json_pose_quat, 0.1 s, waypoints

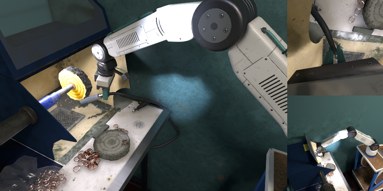R 994 -185 109, 15 -4 -99, -33 94 -8, 12. Camera 514 397 629, 37 -73 -58, -89 -46 0
{"arm": {"position": [0.994, -0.185, 0.109], "rotation": [0.070, -0.170, 0.982, -0.030], "gripper": 0.012}}

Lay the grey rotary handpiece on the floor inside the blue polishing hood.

{"arm": {"position": [1.009, -0.179, 0.111], "rotation": [0.085, -0.134, 0.987, -0.035], "gripper": 0.000}}
